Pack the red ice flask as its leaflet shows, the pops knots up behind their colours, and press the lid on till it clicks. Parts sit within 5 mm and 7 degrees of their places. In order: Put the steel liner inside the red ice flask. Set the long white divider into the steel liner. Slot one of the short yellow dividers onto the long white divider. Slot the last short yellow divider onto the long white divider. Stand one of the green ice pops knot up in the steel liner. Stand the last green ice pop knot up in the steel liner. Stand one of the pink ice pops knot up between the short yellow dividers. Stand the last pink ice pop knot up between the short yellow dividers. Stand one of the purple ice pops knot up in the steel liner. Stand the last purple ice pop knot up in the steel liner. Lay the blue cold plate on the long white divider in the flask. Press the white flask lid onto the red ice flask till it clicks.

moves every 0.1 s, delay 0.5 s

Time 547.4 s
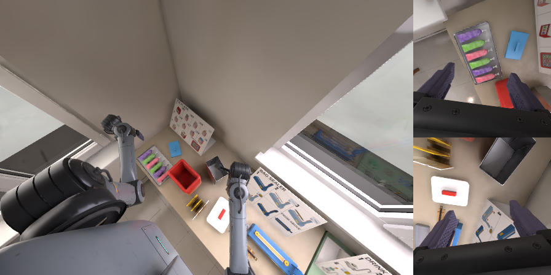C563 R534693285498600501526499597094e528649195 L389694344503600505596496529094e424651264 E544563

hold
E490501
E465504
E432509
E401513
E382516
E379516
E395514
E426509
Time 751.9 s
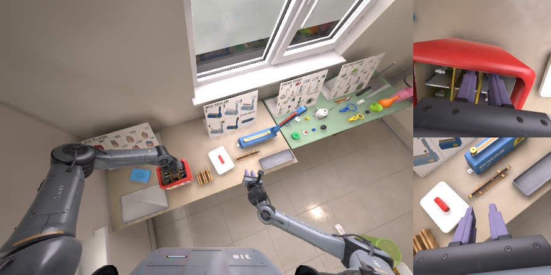C569 R565720278511577563598500483026e618631201 L451728285498600507595500532024e399606271 E500569

L499497503
L499497503
L500497502
L500497502
L500497502
L499497502
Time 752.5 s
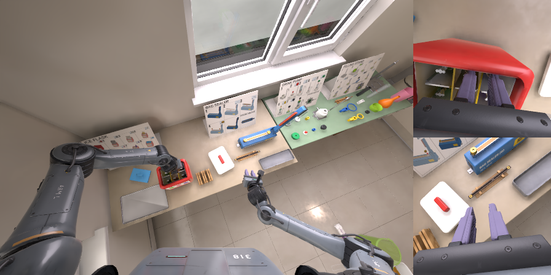C569 R569720279511577563599500483026e622630202 L455727286498600507594500533024e403605271 E500569

L499497502
L500497502
L500497502
L499497502
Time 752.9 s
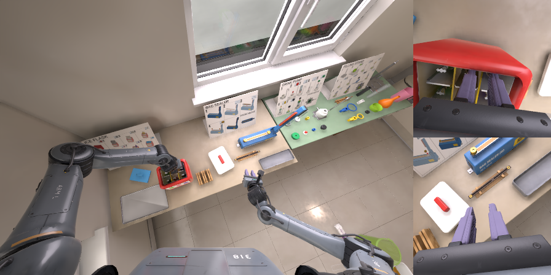C569 R569720279511577563599500483026e622630202 L455726286498600507594500533024e402605271 E500569

L499498502
hold
L500499502
hold
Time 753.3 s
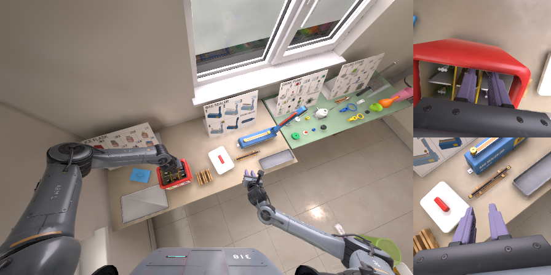C569 R565720278511577563598500483026e618631201 L451725285498600507595500532024e398605271 E500569

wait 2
L500499501
L500499500
L500500499
L501500499e502498503
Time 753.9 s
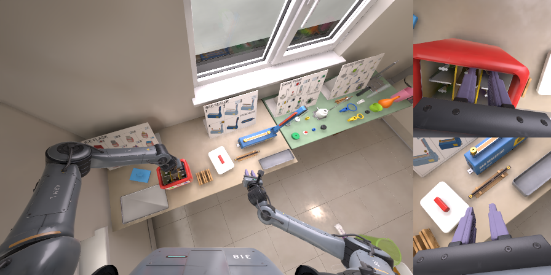C569 R569720279511577563599500483026e622630202 L455724286498600507594500533024e401604271 E500569

hold
L501499500
L500500499
hold
hold
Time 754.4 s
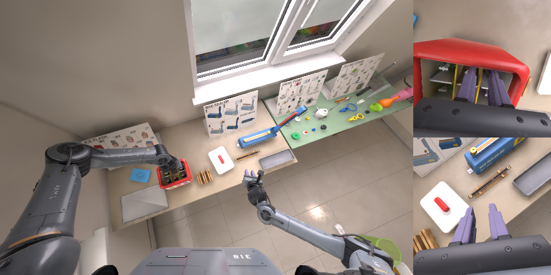C569 R569720279511577563599500483026e623631202 L455724285498600508594500533024e402604272 E500569

hold
L497500492500500500490
L493500484
L491500479
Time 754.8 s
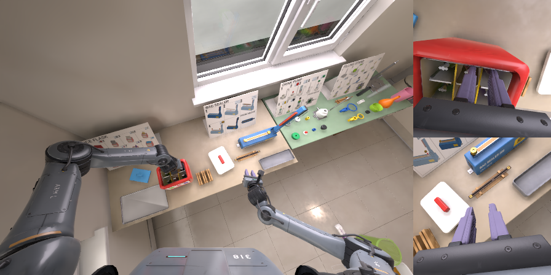C569 R569720279511577563599500483026e623630202 L455724285498600508594500533024e402603272 E500569

L491500478
L491500477
L492500477
L493500482
L495500487
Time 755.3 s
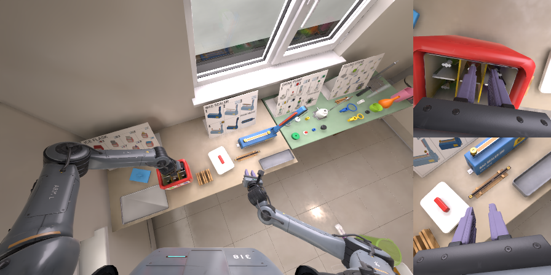C569 R569720279511577563599500483026e623630202 L453724280497600508594500533016e399603270 E500569

L496500492
L498500496
hold
L500500499
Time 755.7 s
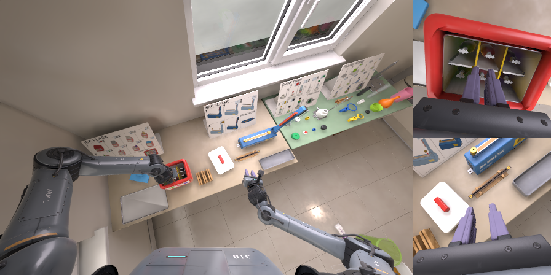C569 R569720279511577563599500483026e623630202 L450724271497600508594500533014e394604266 E500569

hold
hold
L500503500
L500505500
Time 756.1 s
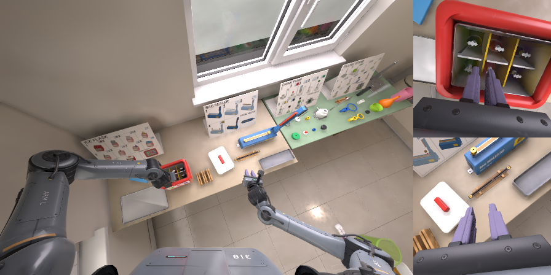C569 R569720279511577563599500483026e623630202 L449724268498600508594500533014e392604265 E500569

L501506500
L501506500
L500506500
L500506499
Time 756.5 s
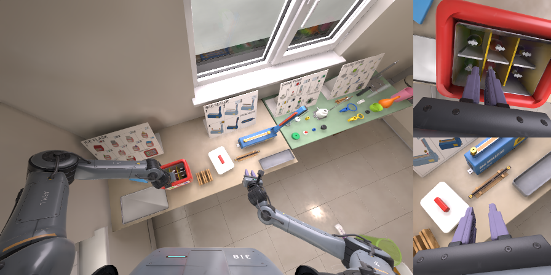C569 R569720279511577563599500483026e623630202 L448724268497600508594500533014e393604265 E500569

hold
hold
hold
hold
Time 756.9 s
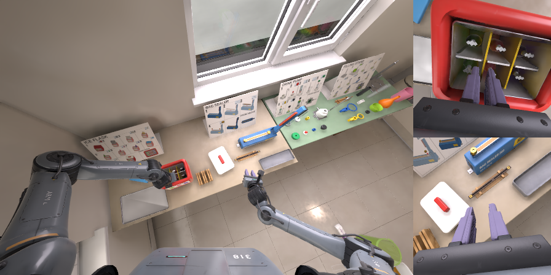C569 R569720279511577563599500483026e623630202 L449727267497600508594500533014e394605265 E500569

hold
L500500500500500500497
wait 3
L500500500500500500497
hold
L500500500500500500497
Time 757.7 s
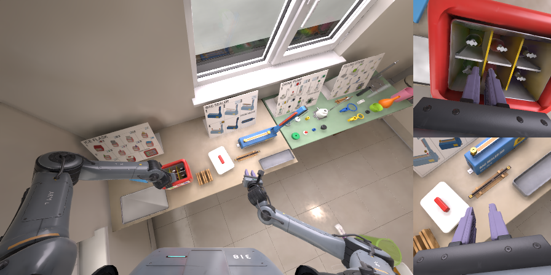C569 R569720279511577563599500483026e623630202 L449728267498600508594500533014e394606264 E500569

hold
hold
hold
hold
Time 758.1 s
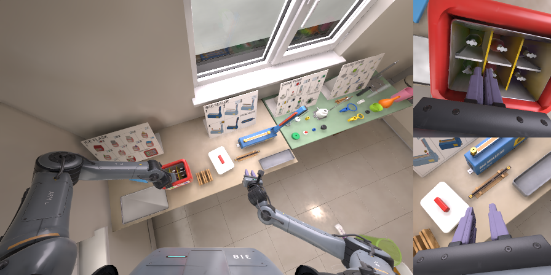C569 R569720279511577563599500483026e623630202 L449728267498600508594500533007e394606264 E500569

hold
L500500501500499500500
L501500501500497500500
L501500500500496500500
L501500500500496500500
L501500500500495500500
L501500500500495500500
L501500501500496500500
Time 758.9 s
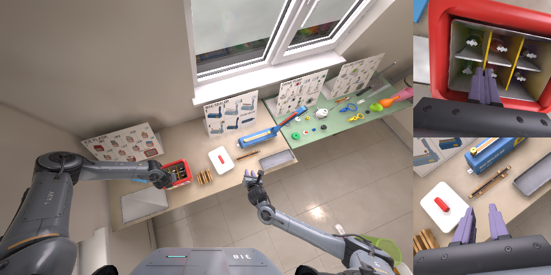C569 R569720279511577563599500483026e623630202 L449728267497600508594500534002e394606264 E500569

L501500501500496500500e502499502
hold
hold
hold
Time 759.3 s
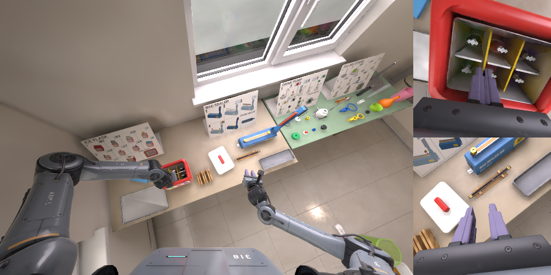C569 R569720279511577563599500483026e623630202 L449728267497600508591500541002e394607264 E500569

L500500500500503500500
L499500499500505500500
L499500499500506500500
L498500499500507500500
